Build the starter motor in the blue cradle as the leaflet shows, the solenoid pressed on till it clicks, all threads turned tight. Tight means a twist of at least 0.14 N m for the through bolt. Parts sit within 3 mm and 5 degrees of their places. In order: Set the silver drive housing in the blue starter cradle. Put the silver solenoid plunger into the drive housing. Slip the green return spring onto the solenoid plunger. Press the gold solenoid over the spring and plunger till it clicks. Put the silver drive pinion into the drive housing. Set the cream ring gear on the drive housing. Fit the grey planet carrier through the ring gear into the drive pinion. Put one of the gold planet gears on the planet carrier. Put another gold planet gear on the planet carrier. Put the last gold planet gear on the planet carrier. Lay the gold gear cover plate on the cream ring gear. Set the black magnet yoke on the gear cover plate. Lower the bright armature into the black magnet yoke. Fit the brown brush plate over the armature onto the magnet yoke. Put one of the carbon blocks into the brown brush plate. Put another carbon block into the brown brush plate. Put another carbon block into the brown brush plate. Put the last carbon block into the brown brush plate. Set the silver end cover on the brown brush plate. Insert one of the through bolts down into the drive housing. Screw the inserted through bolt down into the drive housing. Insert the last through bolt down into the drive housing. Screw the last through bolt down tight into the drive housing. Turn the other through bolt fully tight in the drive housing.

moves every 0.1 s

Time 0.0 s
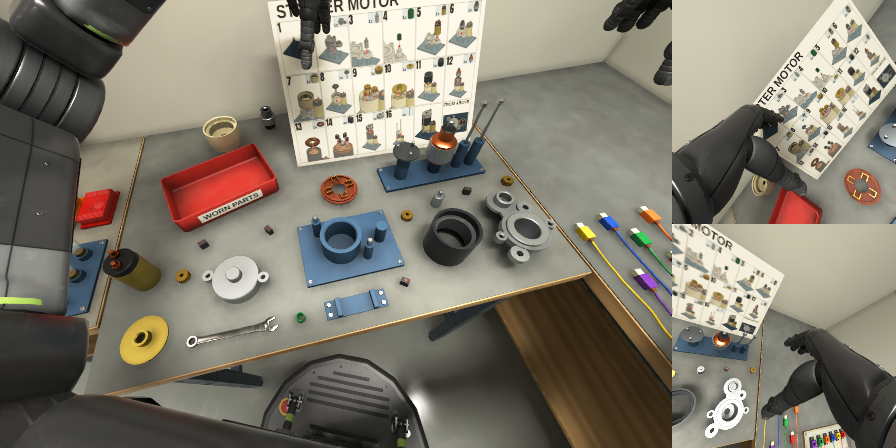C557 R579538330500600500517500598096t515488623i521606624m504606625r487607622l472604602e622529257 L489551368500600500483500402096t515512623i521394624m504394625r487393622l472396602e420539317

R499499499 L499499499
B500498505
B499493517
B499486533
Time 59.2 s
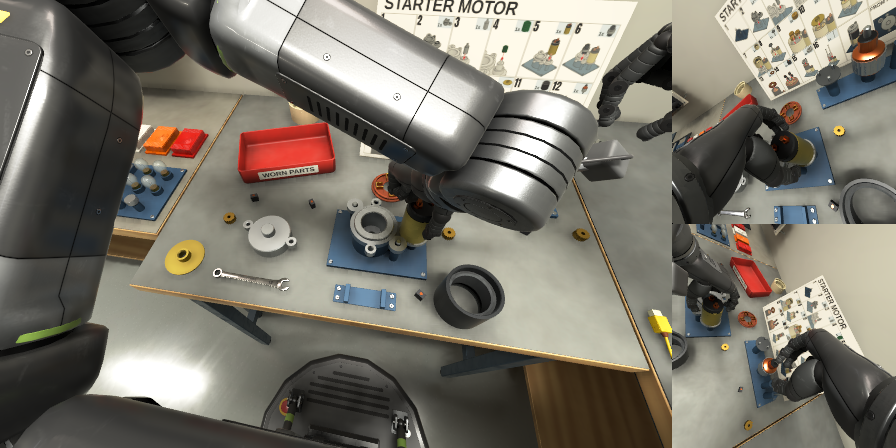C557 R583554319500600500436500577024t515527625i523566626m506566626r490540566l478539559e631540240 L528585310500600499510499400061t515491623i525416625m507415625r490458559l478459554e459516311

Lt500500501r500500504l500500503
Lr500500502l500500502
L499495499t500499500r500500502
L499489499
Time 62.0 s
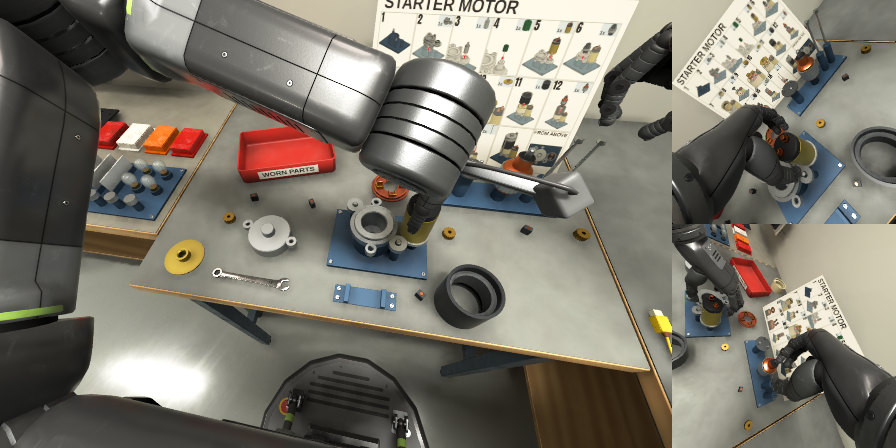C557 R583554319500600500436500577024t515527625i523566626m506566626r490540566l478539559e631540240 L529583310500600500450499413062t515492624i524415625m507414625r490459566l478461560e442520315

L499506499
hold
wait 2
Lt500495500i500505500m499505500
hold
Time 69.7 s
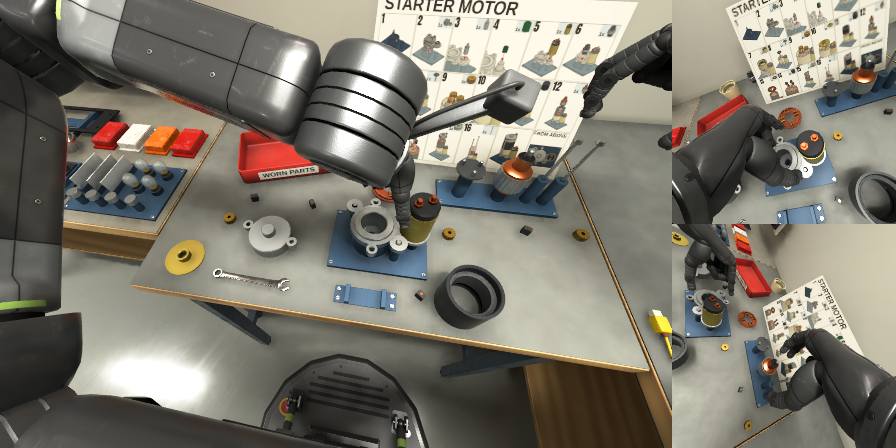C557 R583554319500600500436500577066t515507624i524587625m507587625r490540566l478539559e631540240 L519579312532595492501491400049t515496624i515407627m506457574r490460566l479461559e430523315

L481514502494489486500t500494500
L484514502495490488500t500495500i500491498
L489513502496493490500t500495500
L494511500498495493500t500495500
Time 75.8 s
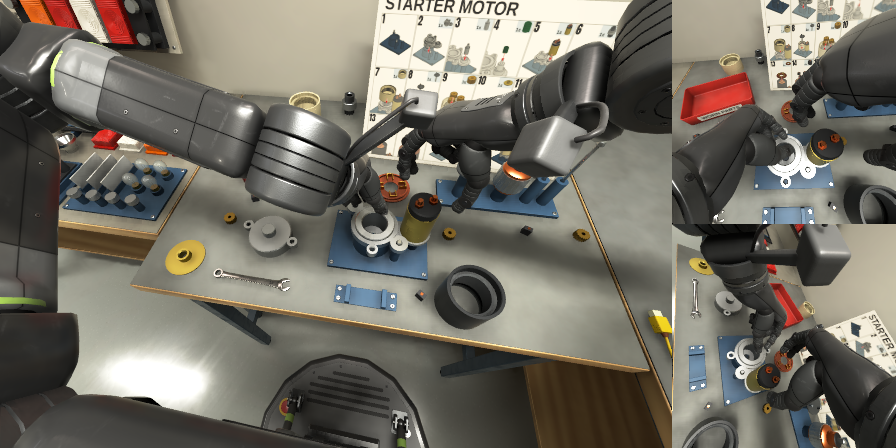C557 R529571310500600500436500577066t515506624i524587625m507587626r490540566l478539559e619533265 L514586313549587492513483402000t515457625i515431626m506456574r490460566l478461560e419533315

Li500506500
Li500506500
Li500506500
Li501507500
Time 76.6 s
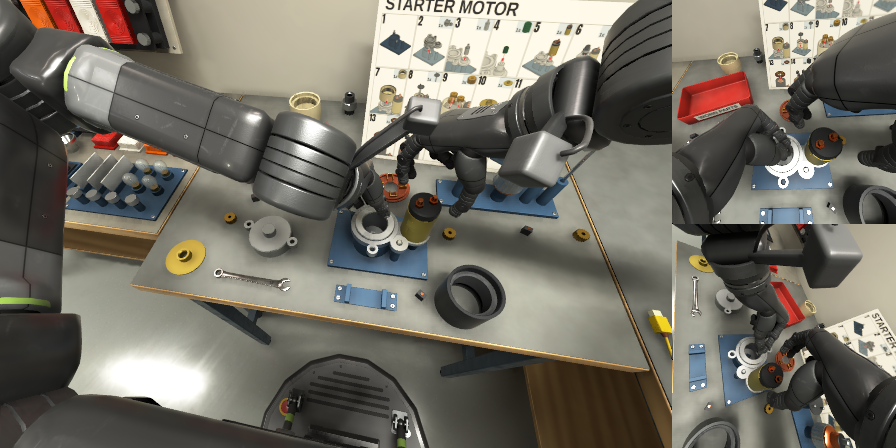C557 R529575310500600500436500577066t515506624i524587625m507587626r490540566l478539559e619534266 L515589313549587492513483402000t515458625i516445627m506456574r490460566l478461560e420534316

R500521500 L509513498t502476489i504525488m500500498r500500498l501500498
R500521499 L507512498501500500500t505461477i508538475m500500497r500500497l501500497
R499519498 L504509499t505465481i507533480m500500497r500500497
R499515499 L502506499t504475487i504524487m500500497r500500497l501499497e503502502
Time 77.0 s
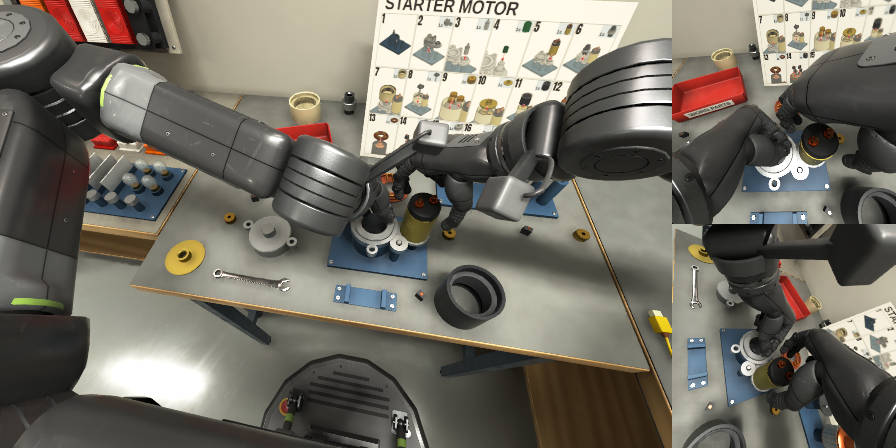C557 R529583310500600500436500576066t515506624i524587625m507587626r490540566l478539559e619539266 L518593313549587492513484402000t511455623i517449625m506456572r490460563l479461557e424538318

R499511499e501503500 L500506499t505485493i503514493m500500497r500500497e501501501
R500507499 L499504499t504494497i502506498m500500497r500500497l501500498
Lt504489495i500512495m500500497r500500497l500500498
Lt506476485i499521486m500500497l500500498
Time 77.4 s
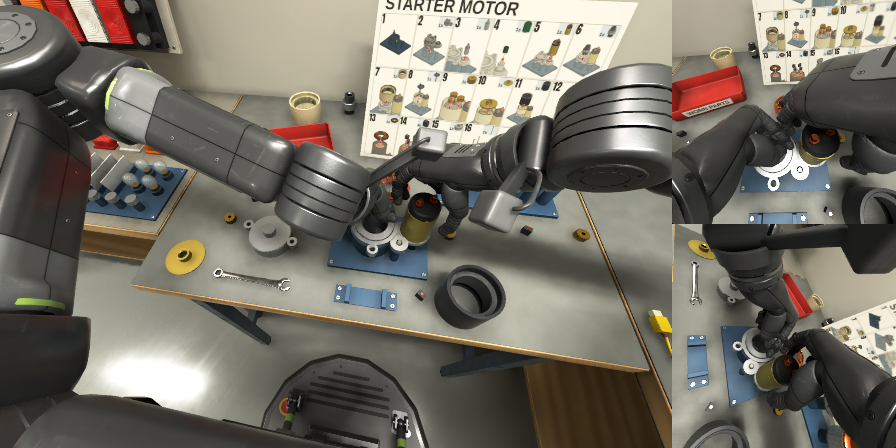C557 R529586310500600500436500577066t515506624i524587625m507587626r490540566l478539559e620540266 L518595313549587492513484402000t511449620i521454624m506456568r490460560l479460555e425538318

Lt511462470i506538466m500500497r500499498l500500498
Lt512462470i508536466m500500497r500499498l500499498
Lt512466474i507528475m500500497
Rt500503501i500499500m500499500 Lt512471479i505518485m500500498r499499498
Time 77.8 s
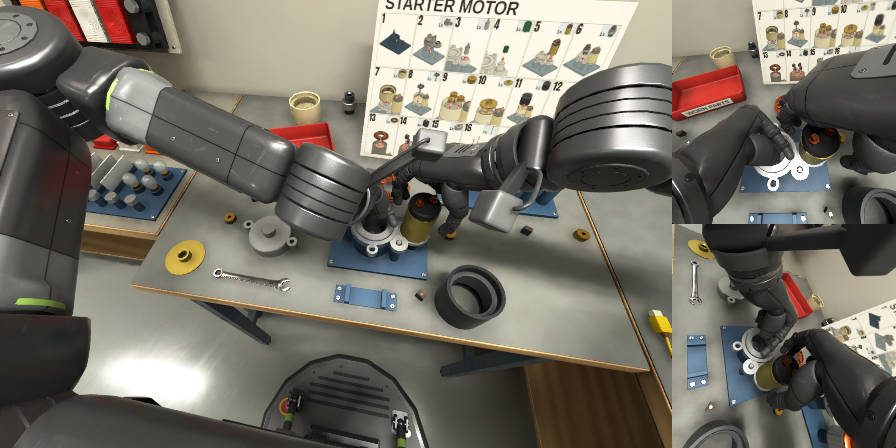C557 R529586310500600500436500577066t515506624i524587625m507587626r490540566l478539559e620540266 L518595313549587492513484402000t509440614i522473611m506453565r490459558l479459552e425538318

Rt500507501i500494500m500495500 Lt512474481i504512490m500500498r500499498l500499498
Lt510482488i502502499m500499498r500499497
Ri500495500m500495500 Lt507490494i500494505m500499498l500499498
Rt500503500i500495500m500495500 Lt505497499i499489509m500499498r500499498l500499498
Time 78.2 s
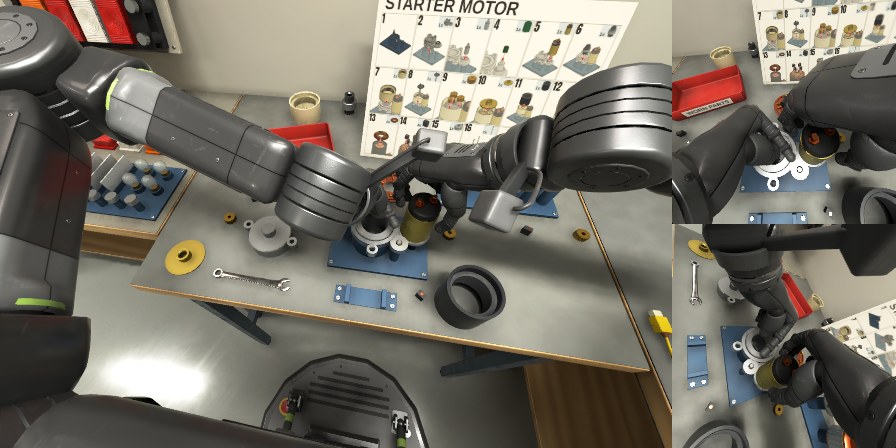C557 R529586310500600500436500577054t515513625i524581625m506582626r490540566l478539559e620540266 L518595313549587492513484402000t511438614i522475610m505449566r490458555l478458550e425538318

Rt500503499i500495500m500495499 Lt503505502i499484511m500499498r499499498
Ri500495500m500495499 Lt502512505i498479513r499499498l500499498
Rt500504500i500495500m500495500 Lt501518507i498475513m501501499r499499499l499499499
Rt500504500i500495500m500496500 Li501477511m501503500r500499502l500501502
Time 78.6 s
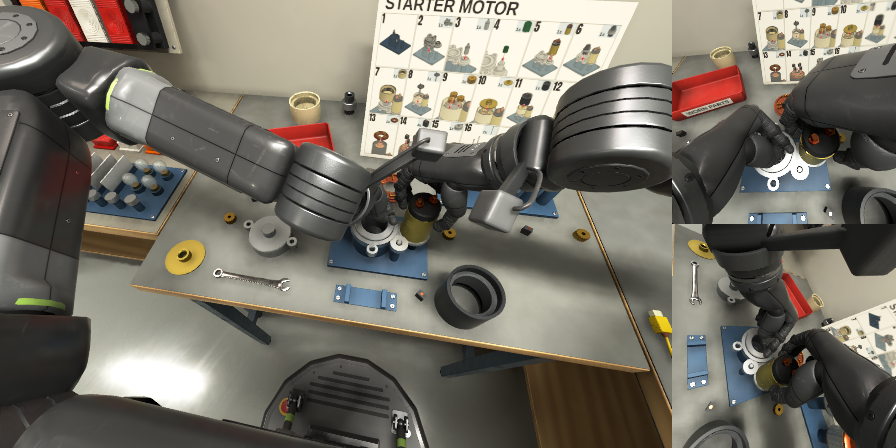C557 R529586310500600500436500577046t515516624i524576625m506577625r490540566l478539559e620540266 L518595313549587492513484402000t510445617i520460621m506449565r490457553l478457548e425538318

Rt500504500i500501500m500496500 Li501487505m501504501r500500504l501502504
R499499499t501511498i500495499m500495498r500500499 Lt502517503i501490503m500506509r500503513l502504511
Rt503532491i498484496m499485495r500500497l501500498 Lt502517503m500504509
Rt506549479i497474492m499476490 Lt503513503i500493502
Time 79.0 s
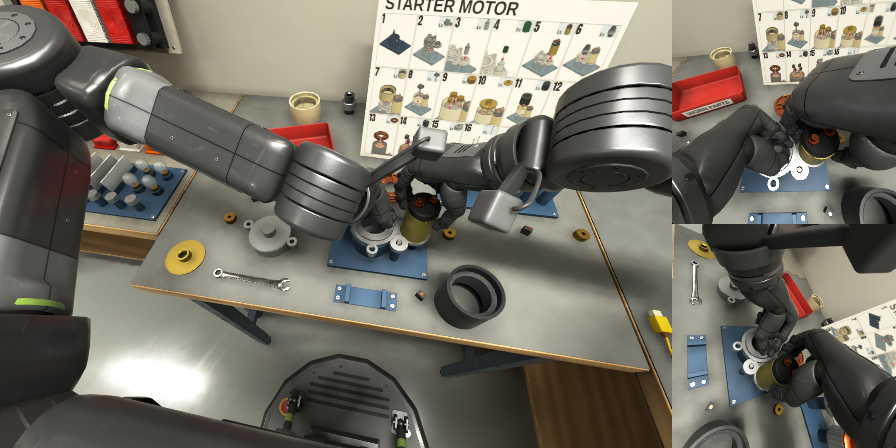C557 R529586310500600500436500577041t514519624i524574625m506575625r490540564l479539558e620540266 L518594313549587492513484402000t511463621i520449625m506456573r490460565l479461559e425538318

Rt507552475i497472491m499474489r500500497l501501497 Lt502508502i499497501
Rt507552475i497471491m499472489r500500497 Lt502503502i498498501
Rr500500497l501500498 Lt501500501
Ri497470491r500500497l500500498 Lt501499501i498499501
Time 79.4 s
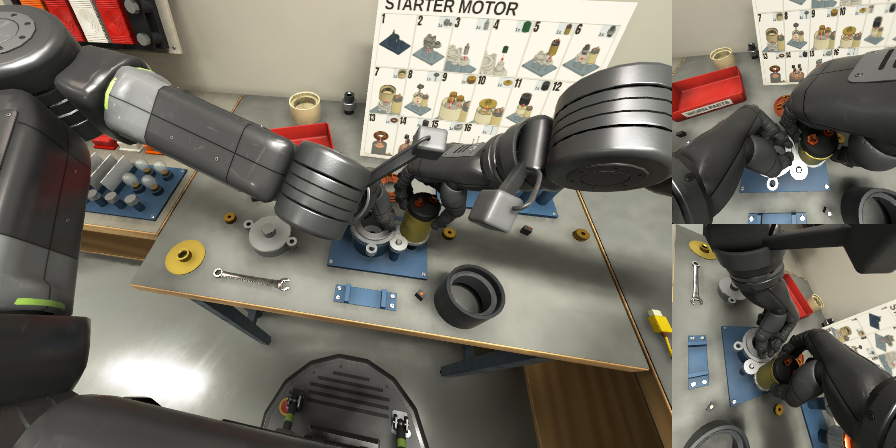C557 R529586310500600500435500576039t514520624i523574625m504574625r490540561l479540556e619540266 L518594313549587492513484402000t513468623i519450626m506456574r490460566l479461560e425538318

Rt507552474r500500497l500500498 Lt501498500m500501500
Lt501496501i499492501
Ri497472490r500501497l500501498 L499499499i499491501
L499496499i498490500
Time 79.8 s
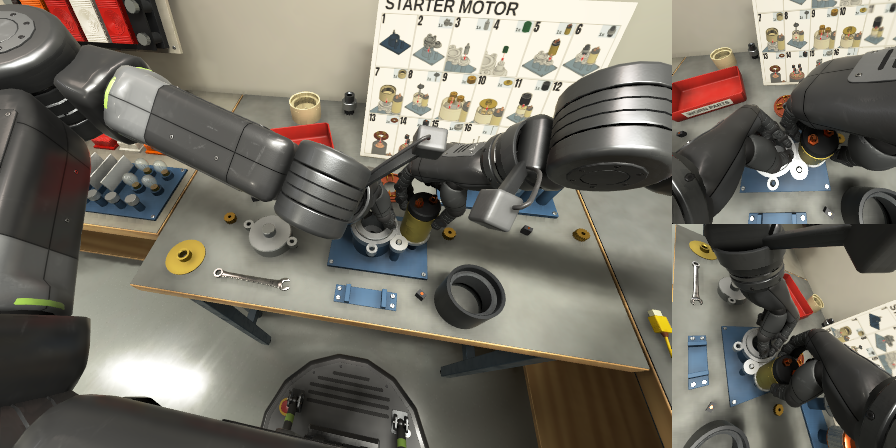C557 R529586311500600500435500576039t514520624i523573625m504574625r490541558l479541553e620540266 L518594313549587492513484402000t514464624i518446625m506457574r490460566l479461560e425538318

L499494499t501498500i497491500
Rr499501499l500501498 L499493499i497496500
Li499502500
hold
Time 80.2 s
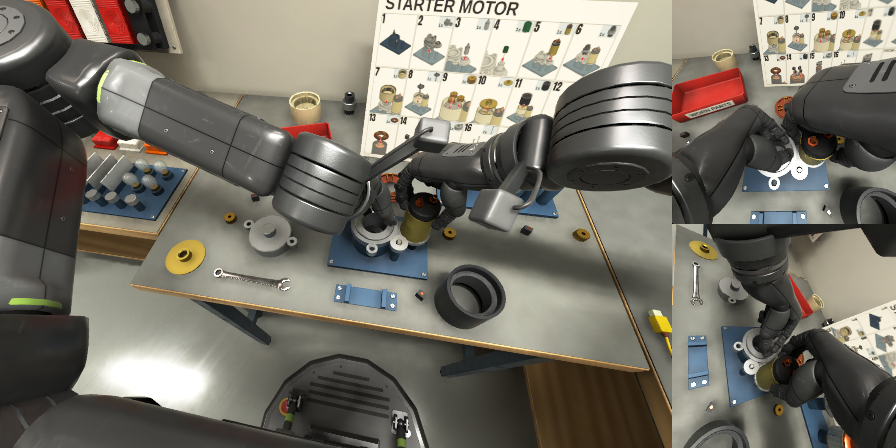C557 R529586310500600500435500576039t514519624i523573625m504573625r490542557l478542551e620540266 L518592313549587492513484402000t515463624i516441625m506457574r490460566l479461560e424536318

Rr500501499
Li500502500
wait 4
L500499499
hold
hold
L500500500
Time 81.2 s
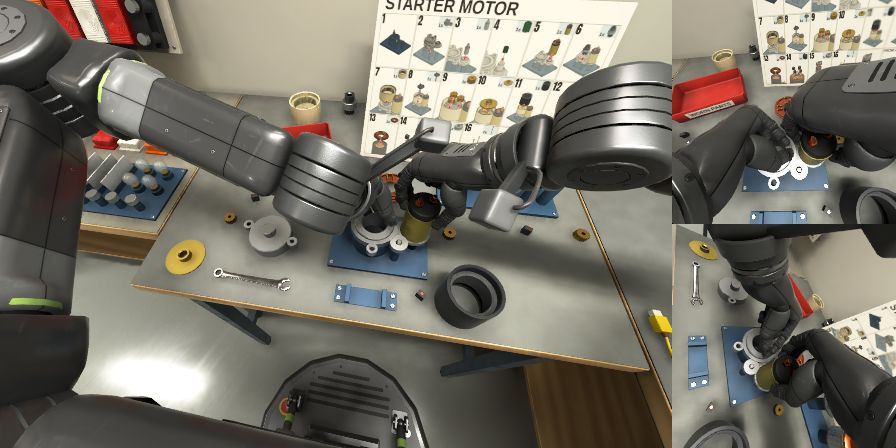C557 R529586310500600500435500576039t514519624i523573625m504573625r490542556l478542551e620540266 L518592313549587492513484402000t515463624i516444625m506457574r490460566l479461560e424536318

L500502500
L500505499
L500507499
L499506499
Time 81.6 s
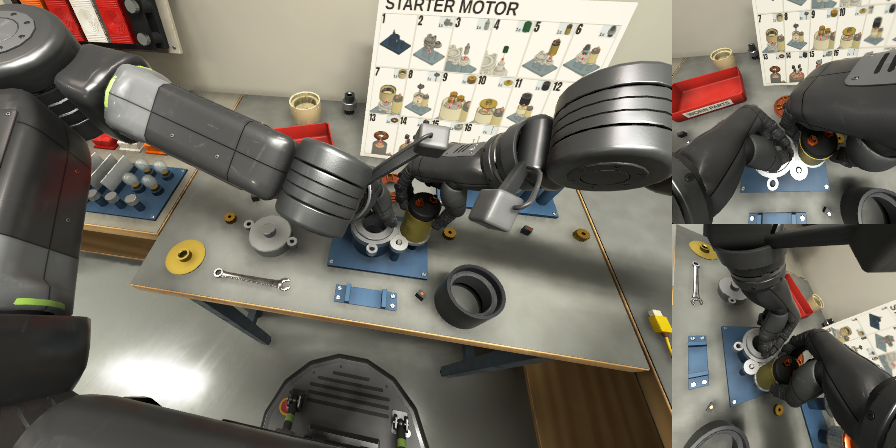C557 R529586310500600500435500576039t514519624i523573625m504573625r490542556l478542551e620540266 L519594313549587493513484402000t515463624i516445625m506457574r490460566l479461560e425538318

L499505499
hold
Li499496501
hold
Li499495502
R500499500 Li499494502
R500498500 L499505497
R500497500 L499506497i499493502
L500507497
R500496500 L500508497i498492502
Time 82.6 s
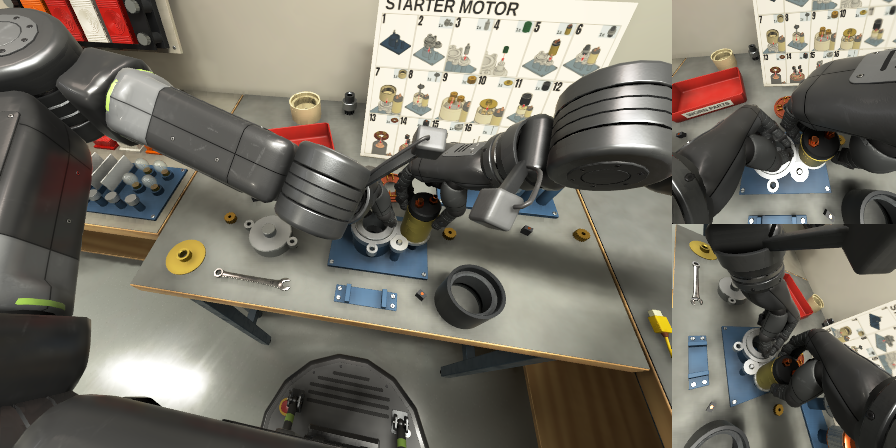C557 R529586310500600500435500576039t514519624i523573625m504574625r490542556l478542551e620540266 L518594314550587493513485402000t515463624i517447624m506457574r490460566l479461560e425538318

R500495500 L500509497i498491503
R500494500 L500510497
R500493500 Li497489503
L500511496i497487503
R500492500 Li497486503
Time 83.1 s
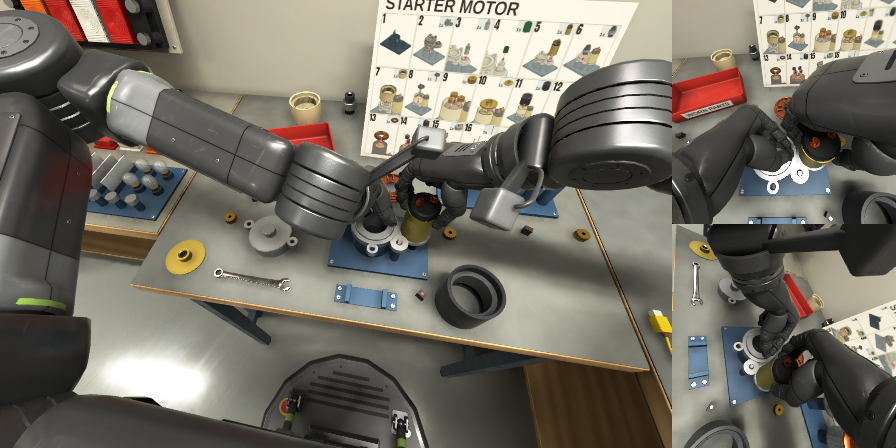C557 R529586310500600500435500576039t514519624i523573625m504574625r490542556l478542551e620540266 L519594314550586494513485402000t515463624i517448624m506457574r490460566l479461560e425539318

Li497485503
Li497484504
R500492500 Li496483504
Li496482504
Li496481504
Li496480504
R500495499 Li496480504
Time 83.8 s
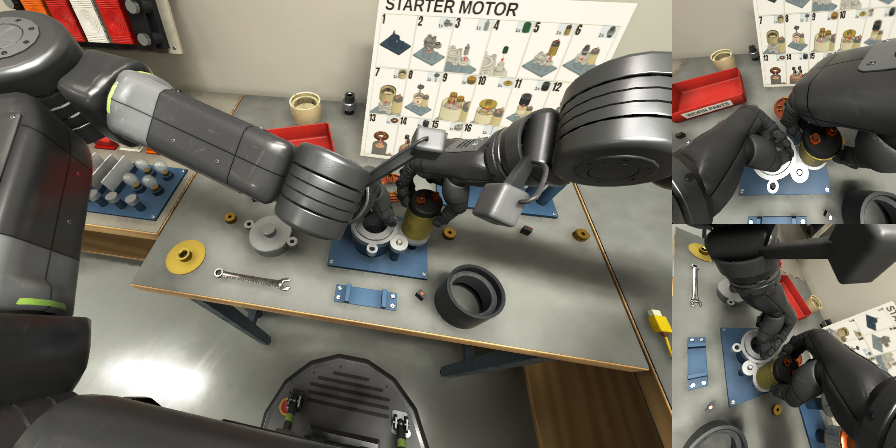C557 R529584311500600500436500576039t514519624i523573625m504573625r490542556l478542551e620539266 L518594314550586494513485402000t515463624i517448624m506457574r490460566l479461560e424539318

R500497500 L500512497i496479504
R500497500 L499513497i496479504
R500496500 L499514497i496478504
L500515497i496477503
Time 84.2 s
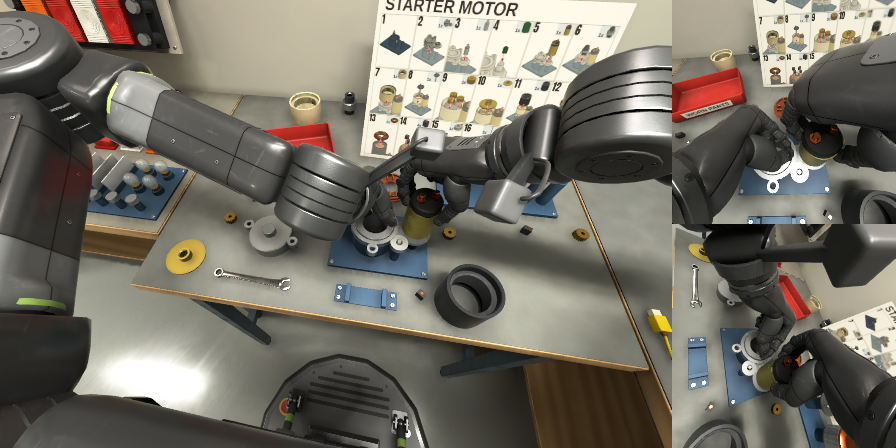C557 R529583311500600500436500577039t514519624i523573625m504573625r490542556l478542551e620539266 L519594314550586494513486402000t515463624i517448625m506457574r490460566l479461560e424539318

R499496500 Li495476503
L500516497i495475504
R500496501 L499516497i495475504
R500496501 Lt501493498i499495501m500500499r500500499l500500499
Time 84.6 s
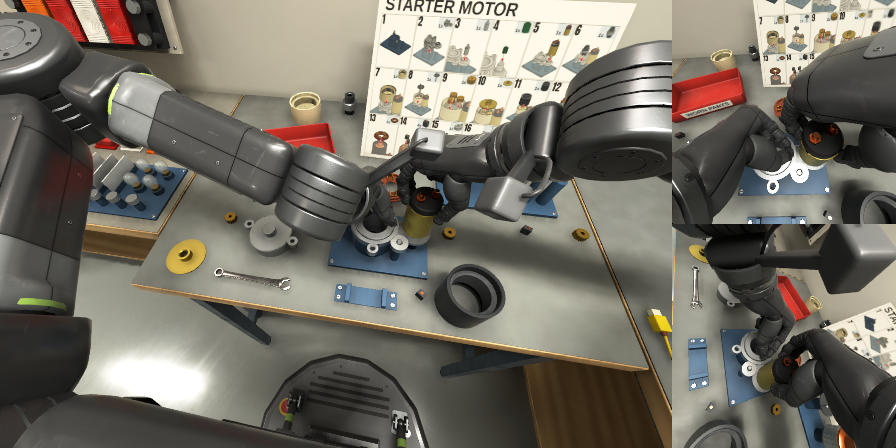C557 R529583311500600500436500577039t514519624i523573625m504573625r490542556l478542551e620539267 L519594314551586494513486402000t515462624i517448624m506457574r490460566l479461560e425539319

R500496501 Lt500500501i499492502m500499500r500499500l500499500
Lt500501500m500499500l501500500
R500498500 Li498491504l500500501
Lt497502500i498489504
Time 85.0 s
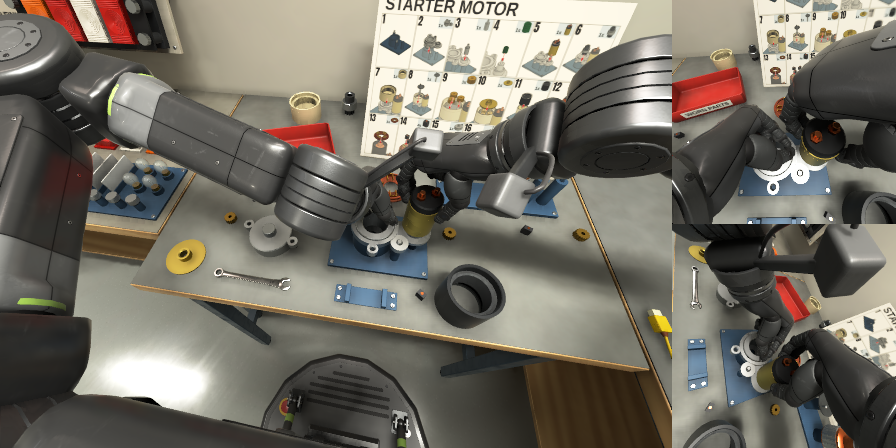C557 R529582311500600500436500576039t514519624i523573625m504573625r490542556l478542551e620538266 L518595315551586494513486402000t518462624i518449623m506456574r490459566l479461560e424539318

Lt496501500i497487504m500501500
L500514495t496504500i496481504r500501500
L500508495t495511500i495473503
L499500495t495519500i495464502e502496500
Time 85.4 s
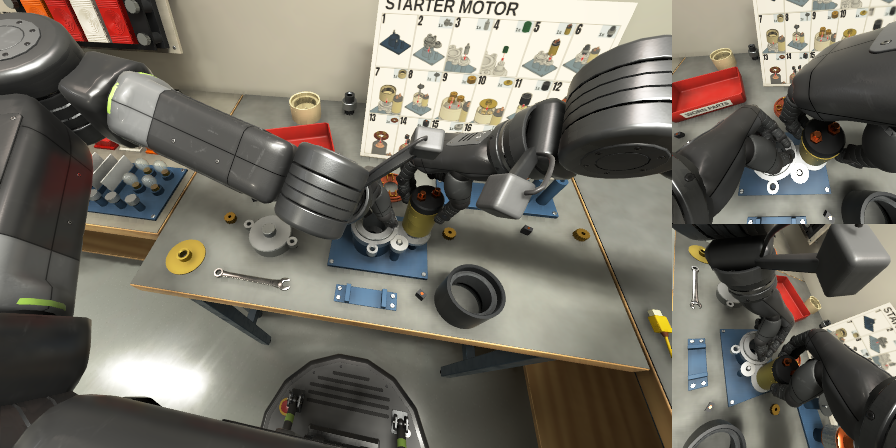C557 R529582311500600500436500577039t514519624i523573625m504573625r490542556l478542551e619538266 L518594314550586493513485402000t516465624i517448623m506457574r490460566l478461560e424539318

L495491497t496526499i495456500e497490497
L490482500t500517500i496454498e490486494
L485476502t502507500i499473496
L481472503501502500500t503499501i502507501
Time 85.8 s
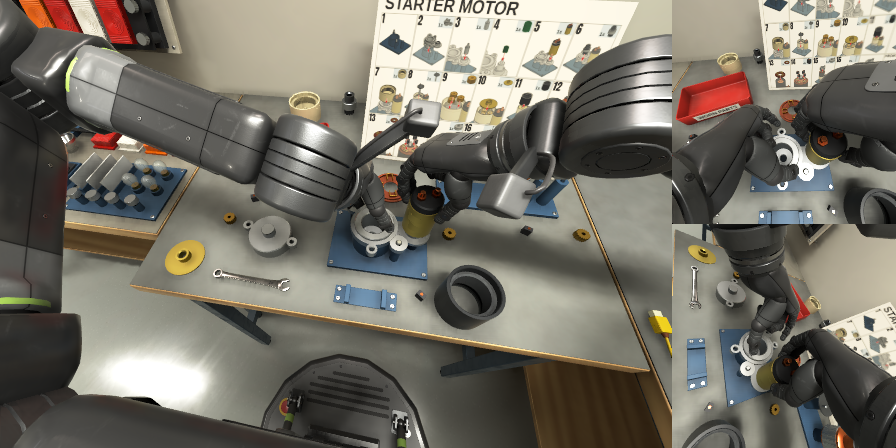C557 R529582310500600500436500577039t514519624i523573625m504573625r490542556l478542551e619538266 L514587314549587492513484402045t514488624i513399622m506457574r490460566l478461560e420534316

L476474506503508502500i503519503
R499497499 L471479510504513504500i502519503
R499493499 L467481514505516506500
R499488499 L466481515506518506500
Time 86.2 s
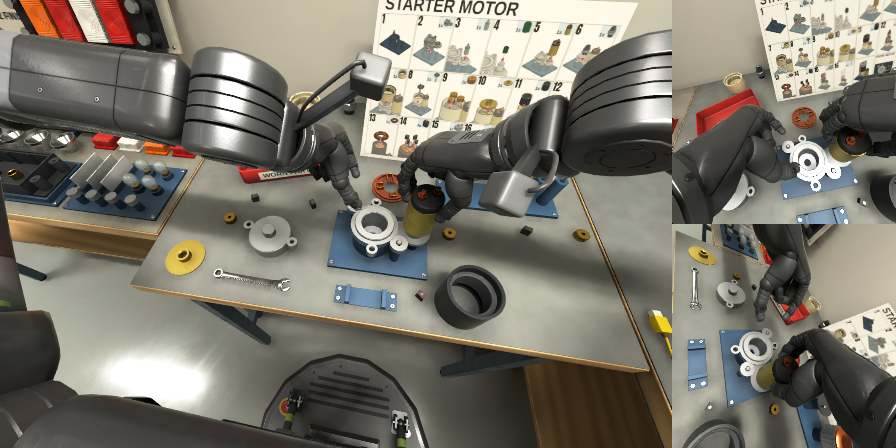C557 R529581310500600500436500577039t514519624i523573625m504573625r490542556l478542551e619538266 L502578319542590489495490401032t515486625i515420625m506457574r490460566l478461560e404532308

R500488499500496500500 L466481515506518506500e459501472
R500492499500491500500 L465482515506518506500
R500494499500486500500 L466481514506518507500
R500496499500483500500 L466482514506518507500
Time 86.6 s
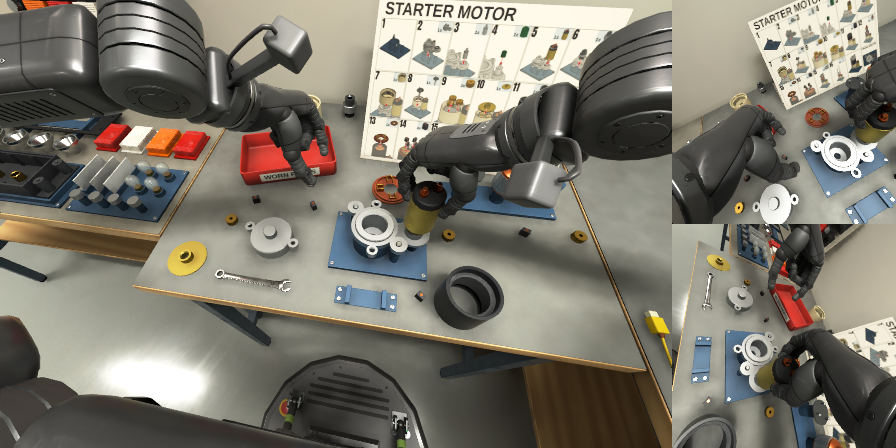C557 R529579311500600500425500567039t514519624i523573625m504573625r490542556l478542551e620538266 L488572326531594488471497404032t515486625i515420625m506457574r490460566l478461560e389534298

R500494500500482501500 L467481515506519506500
R500494500500481501500 L466482514506519506500
R500494499500481500500 L466482514506518507500
R500494498500480500500 L466481514506518507500
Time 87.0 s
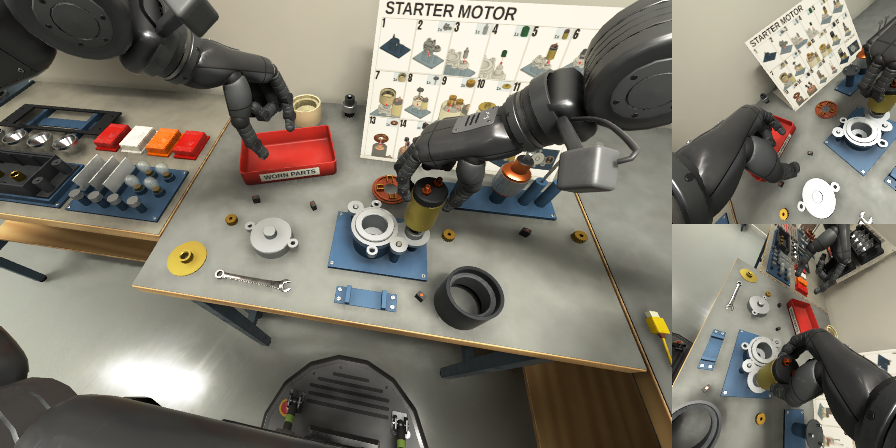C557 R529577311500600500410500544039t514519624i523573625m504573625r490542556l478542551e620541266 L474565332519597489448501415032t515486625i515420625m506457574r490460566l478461560e380537289

R500494499500480500500 L467481514506519506500
R501494499499481500500 L466482513506519506500
R501494499500481500500 L467482513506518507500
R501494498500481500500 L467482513506518507500
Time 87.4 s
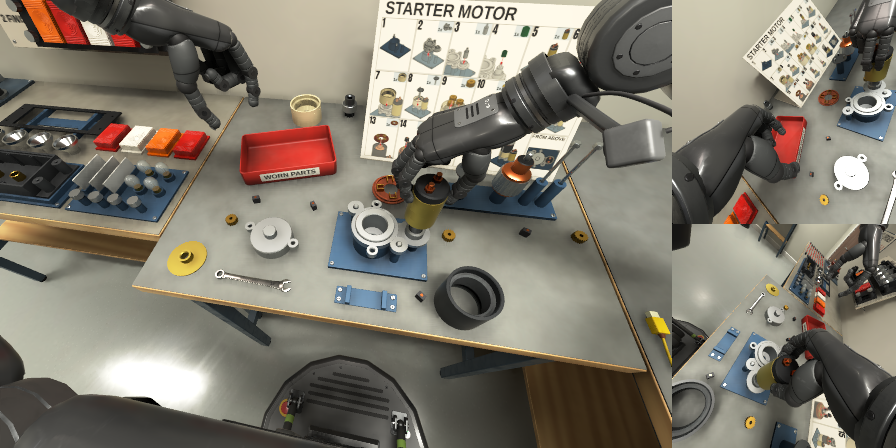C557 R530576311500600499402500518039t514519624i523573625m504573625r490542556l478542551e618544269 L459558338509599493427502431032t515486625i515420625m506457574r490460566l478461560e377539285

R501494499500481500500e493501510 L468482513506518506500
R500494499500481500500 L471485511506516505500e499498497
R500494499500481500500 L480495507504512505500
R501493499500481500500 L490502503503508504500
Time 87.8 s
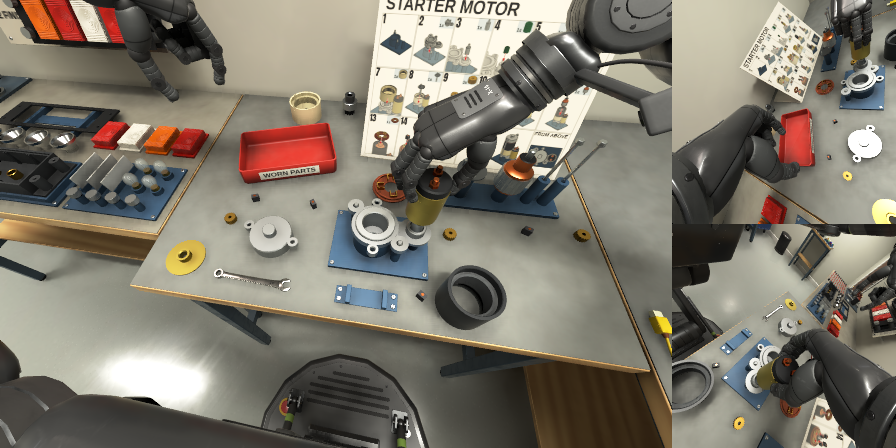C557 R530573310500600499400500491039t514519624i523573625m504573625r490542556l478542551e615544273 L448553342501600499415500447032t515486625i515420625m506457574r490460566l478461560e376538283

R501494498499483500500 L497505500502504502500
R501495499499485500500
R501496499500489500500
R501497499500493500500
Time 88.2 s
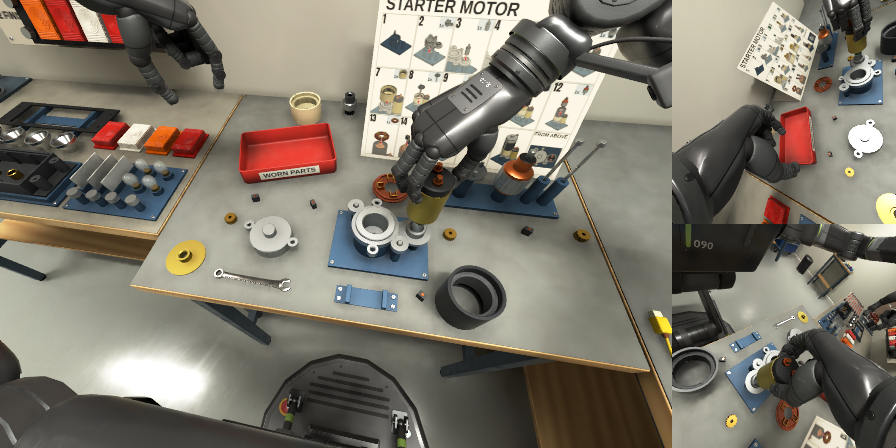C557 R530572310500600498404500472039t514519624i523573625m504573625r490542556l478542551e611545277 L448554342500600500414500449032t515486625i515420625m506457574r490460566l478461560e376538283

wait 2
L501499499
hold
L501499499
R501498498 L502499499
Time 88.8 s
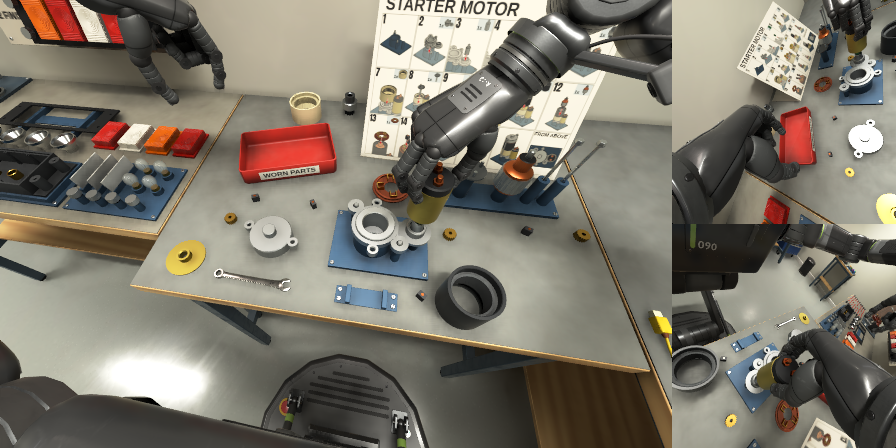C557 R530572310500600498404500471039t514519624i523573625m504573625r490542556l478542551e611545278 L448554342500600500414500449032t515486625i515420625m506457574r490460566l478461560e376538283

hold
hold
hold
R501501498501499501500
R501505497t506553474r500501500
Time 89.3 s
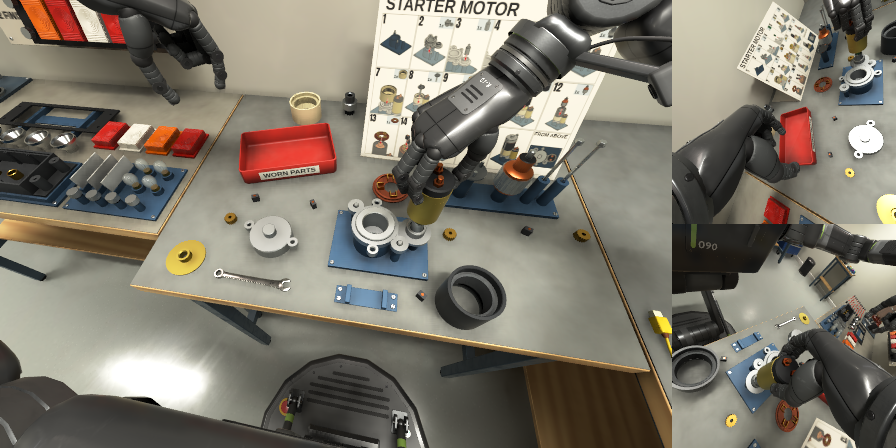C557 R530572310500600498405499470039t514519624i523573625m504573625r490542556l478542551e611546277 L448554342500600500414500449032t515486625i515420625m506457574r490460566l478461560e376538283

R501507497
R501508498
R501512499e501503499
R501515499
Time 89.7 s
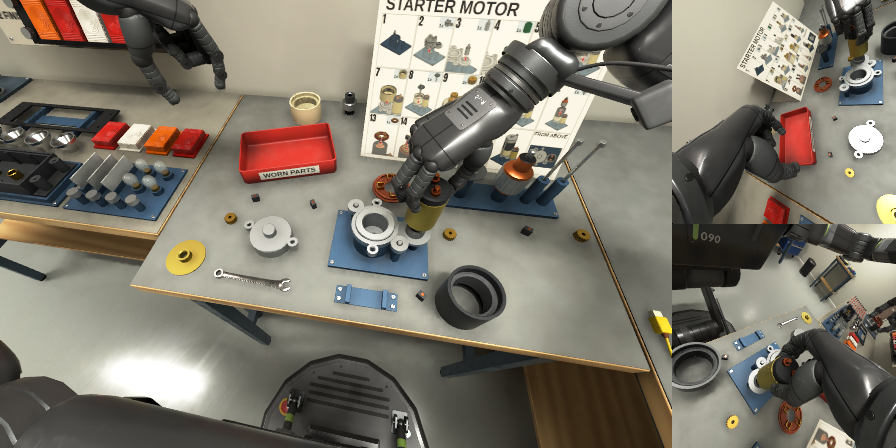C557 R530577310499600499405499470039t514520624i523573625m504574625r490543556l478542551e612548277 L448554342500600500414500449032t515486625i515420625m506457574r490460566l478461560e376538283

R501517499
R500517499
R500513499
R501507499
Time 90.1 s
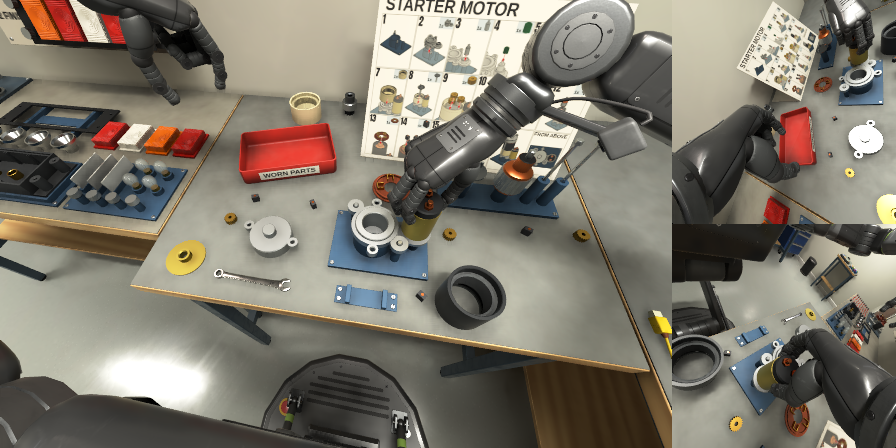C557 R530584310499600498405499470039t514520624i523573625m504574625r490543556l478542551e613551276 L448554342500600500414500449032t515486625i515420625m506457574r490460566l478461560e376538283

R501502499
hold
hold
R500500499
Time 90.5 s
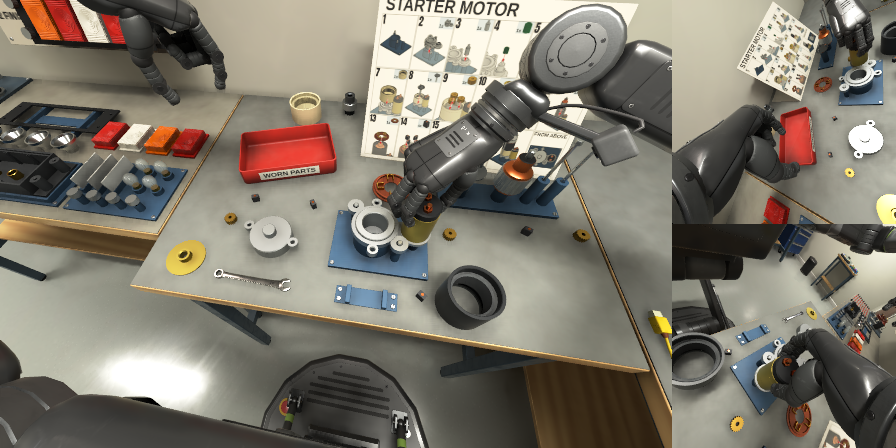C557 R530586310500600499405499470039t513520624i523573625m504574625r490543556l478542551e613552276 L448554342500600500414500449032t515486625i515420625m506457574r490460566l478461560e376538283

R500503499
R501506498
R501509498
R501512499 L501499499
